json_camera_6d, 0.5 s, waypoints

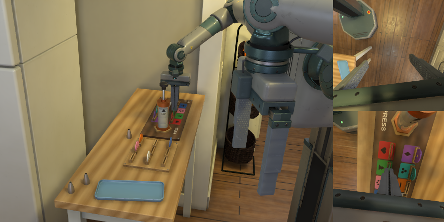R 37 -16 1678, -3 91 42, -98 -10 16, 2. L 144 85 613, -3 90 43, 11 43 -90, 128. Base. Camera 1548, 3 -91 -42
{"right": {"position": [0.037, -0.016, 1.678], "rotation": [-0.192, 0.409, -0.892, -0.981, -0.104, 0.164], "gripper": 0.002}, "left": {"position": [0.144, 0.085, 0.613], "rotation": [0.993, -0.025, 0.115, 0.115, 0.425, -0.898], "gripper": 0.128}, "base": [0.000, 0.000, 0.000]}

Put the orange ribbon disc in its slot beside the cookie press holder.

{"right": {"position": [0.037, -0.025, 1.674], "rotation": [-0.192, 0.410, -0.892, -0.981, -0.103, 0.164], "gripper": 0.020}, "left": {"position": [0.144, 0.085, 0.613], "rotation": [0.993, -0.024, 0.115, 0.115, 0.425, -0.898], "gripper": 0.128}, "base": [0.000, 0.000, 0.000]}
